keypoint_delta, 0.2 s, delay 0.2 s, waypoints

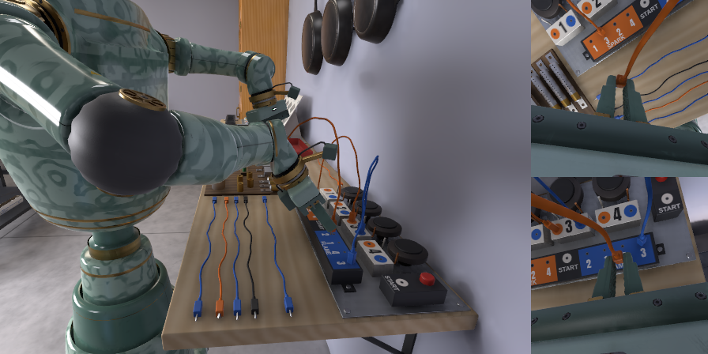R 133 287 526, 61 79 6, 10 0 -99, 12. L 39 198 747, 31 95 -4, -62 17 -77, 12. Base. Camera 1214, 1 34 94, 100 -3 0

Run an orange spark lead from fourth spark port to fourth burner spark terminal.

R536510515497504488495503512 L511538489549473471530481457 B500500500
